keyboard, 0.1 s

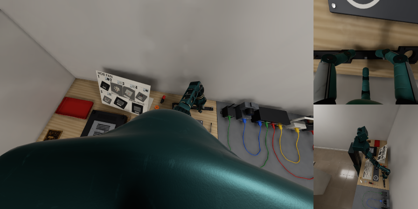R 309 803 343, 0 100 0, -82 0 57, 58, tips 0 -38 153, 32 18 153, -32 19 153. Base. Camera 1691, 0 91 41, 100 0 0

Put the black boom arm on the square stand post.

> f6 x1
